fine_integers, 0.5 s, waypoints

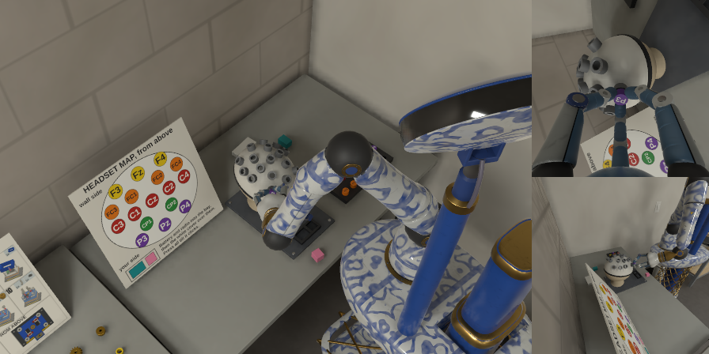R 449 169 932, 71 -50 -50, 7 76 -65, 14, tips 0 -14 146, 13 8 146, -13 8 146. Base. Camera -359 807 2331, 49 -37 -79, -61 -79 -1
44906,16907,93180,-2601,22008,-8545,1393,0,-1414,14616,1344,784,14556,-1320,752,14551,0,0,0

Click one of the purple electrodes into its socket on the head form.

45208,16677,92992,-2602,22021,-8551,1043,0,952,13222,-1374,-758,12611,1374,-793,12623,9,-6,-5
